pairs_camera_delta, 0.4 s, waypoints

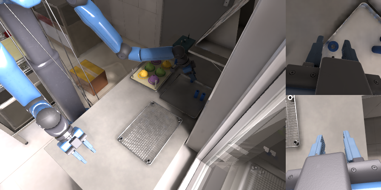R -228 249 696, 48 75 45, -57 66 -49, 42. L 328 -123 1086, 58 53 62, -8 79 -60, 42. Base. Camera 848, -1 -61 -79

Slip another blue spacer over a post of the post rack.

R: position x=+0 y=+0 z=+0 | L: position x=-1 y=+5 z=+7 rotation rx=-0.2 ry=+0.4 rz=+0.2 | base forward=+0 left=+0 turn_left=+0.0
